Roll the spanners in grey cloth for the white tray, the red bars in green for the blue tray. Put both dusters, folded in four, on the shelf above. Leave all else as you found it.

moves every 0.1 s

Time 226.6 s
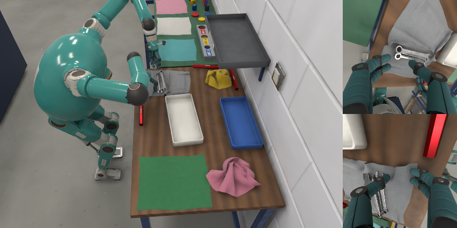C548 R469753525526597504405526483042t500470645i512530647m488529647e464688449 L477744572519590462546457422038t500528646i512473647m488473647e434670659

L495502499501482501500i500502500m500502500
Rm500504501 L494503500502482502500
L494502500502482502500t500496499i500503499m500504499
L495502500501482501500t500499500i500502500m500502500
L495502499501482501500t500497499i500503499m500503499
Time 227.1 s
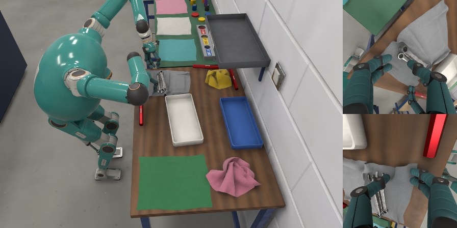C548 R469753525526597504405526483042t500470645i512529647m488529647e464688449 L474745572527592470568460439032t500525645i512475646m488476646e435666655

L495502499501482502500t500501500i500500501m500499500e506491488
Ri500503501 L494502500502482502500t500497500i500502500m500502500e506490486
L494503500502482502500t500500501i500501500m500501500e506490487
Rm500503501 L495503500501482502500t500497500i500504499m500503500
Ri500503501 L495502499501482502500t500500501i500501500m500501501
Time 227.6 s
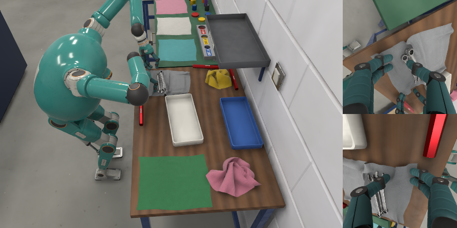C548 R469753525526597504405526483042t500470645i512529647m488529647e464688449 L471747572532593484587464467028t500523645i512478646m488478646e438662649

L495502499501482502500t500498500i500502500m500501500
L495502499502482501500t500501500i500500501
L495502500502482501500t500500501i500501500m500501500
L495502500501482502500t500499500
L496502500501482502500t500496499i500503499m500502500e506493483
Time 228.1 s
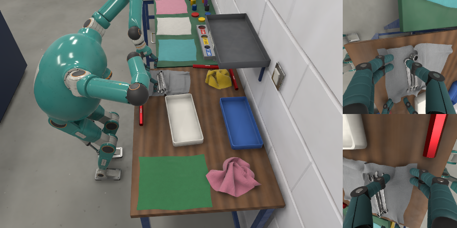C548 R469753525526597504405526483042t500470645i512529647m488529647e464688449 L468748572533594497594467497026t500522646i512479647m488479647e443659641

L497503499501483501500t500499500i500501500m500501500e506493482
L497505499501486501500
L497506500501490501500
Ri500503500 L498508500
L499510500500499501500
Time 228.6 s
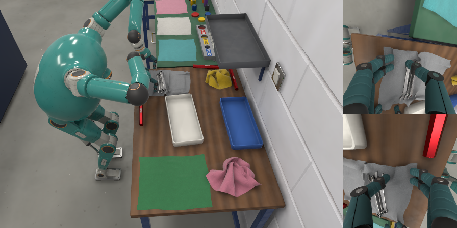C548 R469753525526597504405526483042t500470645i512529647m488529647e464688449 L466751572531595506593469517024t500521646i512480647m488480646e446658634

L499511500
L500510500500500500500
L500506500
hold
Ri500501500
hold
Rt500502500i500498500m500499500 Li500498501m500498501
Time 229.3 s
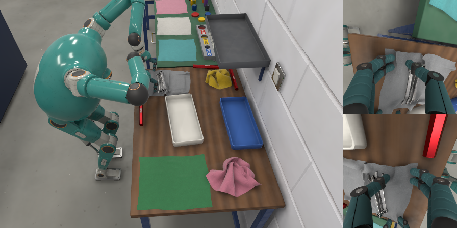C548 R469753525526597504405526483042t500470645i512530646m488529647e464688449 L466754572530595506593469518023t500521646i512481646m488481646e448660633

R498503499500501502500t500505499i500497499m500497499 L500502500500501503500
R496503499499502505500t500503500i500497500m500497500 L499502500499501506500t500501500i500497501m500497501
R495502499499502506500t500503499 L498502500498501508500
R495502500499502506500t500510498i500493499m500493499 L497502500498502508500i500496501m500496501e498501505
R496502499499502507500t500503501i500497501m500497501 L498503500499502509500i500495501m500495501
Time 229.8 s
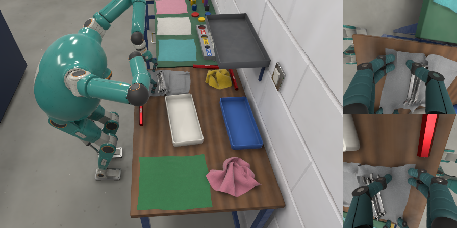C548 R466754525518598503403518486031t500476644i512524646m488524646e465689449 L465755572521598503596479516023t500522646i512481646m488481646e447661635

R497502499499502509500t500506499i500496499m500496499 L499503499499502511500
R500502500498502511500t500499501i500500501m500500501 L501504500498502514500i500495501
R501503500498501512500t500505499i500497500m500497500 L502504501497502515500i500495501m500495502
R501502500499500508500t500509498i500494499m500494499 L501504501498501510500
R500501500500500503500 Lm500495502
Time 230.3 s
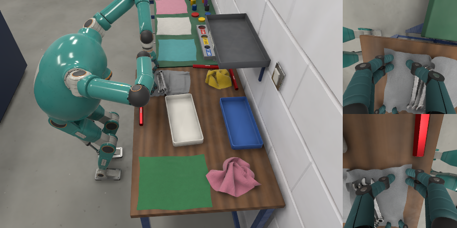C548 R465755524500600500401500488019t500483644i512519646m488518646e465691450 L465755572500600500599500514026t500522645i512478647m488479647e449665638

Rt500505499
Rt500500501i500498500m500498500 Lm500496501
Rt500498501i500500501m500500501 L499503500i500499501
Rt500499501i500500501m500500501 Lt500499500i500502500m500500501
R500501500t500501500i500499500m500499500 Lt500496499i500503499m500503499
R500502500t500502500i500498500m500498500 Lt500492497i500506498m500507498
Rt500505498i500496499m500495499 Lt500489496i500508497m500509497
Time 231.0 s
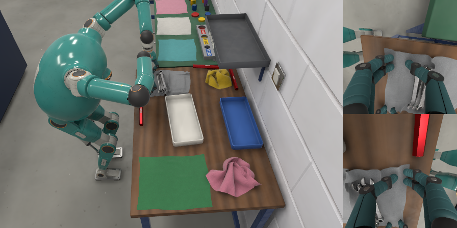C548 R465755524500600500401500488010t500487644i512515645m488514645e465691450 L465756572499600500599501514021t500519645i512480646m488482646e449666638

Rm500496499 Li500507498
Rt500502500 Lt500494498i500505499
Rt500501500i500498500 L500500500i500504500m500503500
Rt500502500i500498500m500498500 Lt500497500
Rt500503499i500497500m500497500 Li500502500m500503500
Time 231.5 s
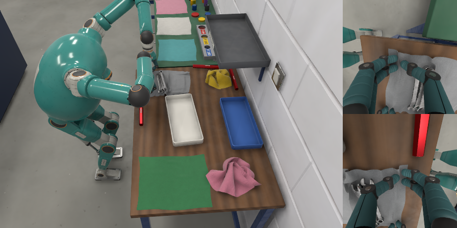C548 R465756524499600500401499488002t500491643i512511644m488510644e465691450 L465756572499600500599501514004t500509641i512488644m488489644e449666638

Rt500504499i500497500m500497500 Lt500497500i500502500m500503500
Rt500504499i500497499m500497499 Lt500497500i500503500m500503500
Rt500504499i500497499m500497499 Lm500503500
Lt500497500i500503500
Rt500501500i500498500m500498500 Lt500497499i500503499m500503499
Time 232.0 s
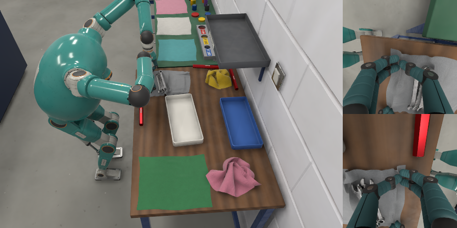C548 R465756524499600500401499488000t500496641i512507644m488506644e465691450 L465756572499600500599501514000t500507642i512491644m488493644e449666638

Rt500500501i500500501m500499501 Lt500496499i500503499m500503499
Rt500498501m500500501 Li500502500m500503500
Rt500498501i500501501m500501501 Lt500499500m500502500
Rt500497501i500502501m500502501 Li500500501m500501500
Rt500497502 Lt500500501i500499501
Rt500498501
Rt500501500i500500501m500500501 Lm500501500
Ri500499500m500499500 Lt500499500i500501500
Lm500502500
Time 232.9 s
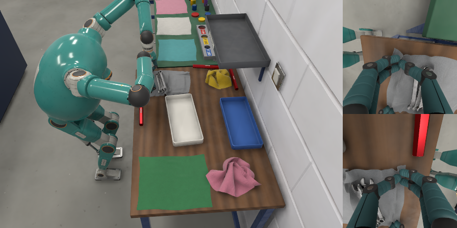C548 R465756524500600500401500488000t500495643i512507645m488506645e465691450 L465756572499600500599501514000t500506644i512493645m488494645e449666638

Rt500501500i500499500 Lt500498500
Rt500501500
Lt500498499i500501500
Rt500501500m500499500 Lt500498499m500503499
hold
Rt500501500i500499500
Li500501500
Rm500499500
Rt500501500
hold
Rt500502500i500499500
hold
Rm500498500
Ri500498500
R501500500t500502499 L501499500
R501498500 L501497500
R501496500m500498499 L502495500
R502494500i500498499 L502494500
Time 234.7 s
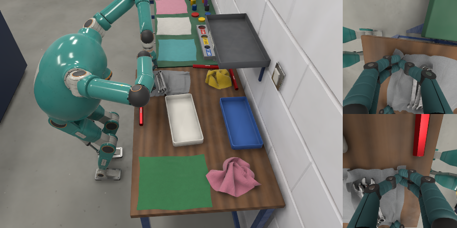C548 R466755524499600500401499488000t500496643i512506645m488505645e465690450 L465755572499600500599501514000t500506644i512493645m488494645e449665638

R503494500 L502494500
R504494500m500498499 L503494500
R504494501 L504494500
R504495501e499493502 L504494500
R505495500e499494502 L504495500
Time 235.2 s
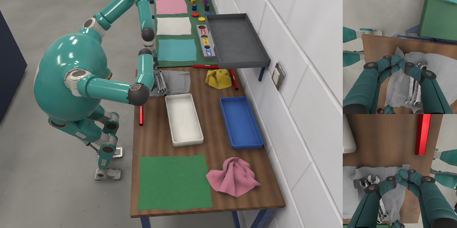C548 R467751525499600500401499488000t500496643i512505645m488505645e465688450 L467751572499600500599501514000t500506644i512493645m488494645e448664638

R505495500 L504495501
R503497500
Rt500499501i500501501m500500501
R500500500
hold
hold
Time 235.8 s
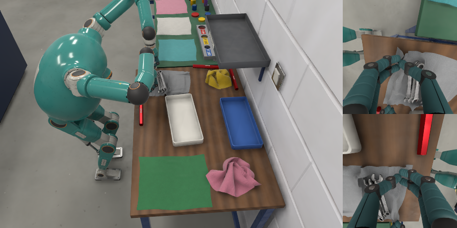C548 R469750524499600500401499488000t500495644i512506646m488505646e465688450 L468750572499600500599501514000t500506644i512493645m488494645e447664639

R500501501499499500500t500499500m500501500
R500501502t500496501i500503500m500503500
R500501502500498501500t500491501i500506500m500507500 L500500500
R500501502500497501500t500494501i500504501m500505501
R500502502t500492500i500507500m500508500
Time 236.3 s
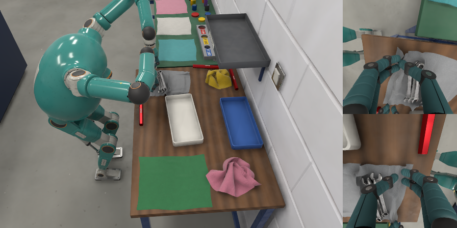C548 R469750525499600499401498484006t500488646i512511646m488511647e466688451 L468750572499600500599501514000t500506644i512493645m488494645e447664639

R500501502500498500500t500496500i500504500m500504500
R500501502500498500500t500494500i500507500m500507500
R500501503500498500500i500504500m500504500
R500502503500497500500t500494500i500506500m500506500
R501502502t500496500
